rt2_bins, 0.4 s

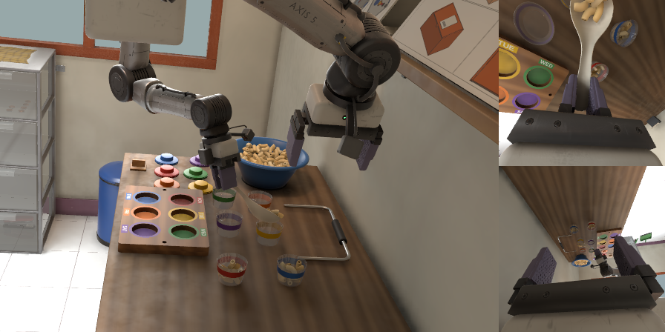R 255 -507 472, 2 31 -95, -100 7 0, 94. L 240 0 182, 26 -26 -93, 31 -89 33, 18. Base. Camera -79 -1245 775, 26 88 -39, 96 -23 13

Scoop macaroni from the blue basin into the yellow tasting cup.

0 128 128 128 128 128 128 0 131 131 127 121 134 128 255 128 128 128
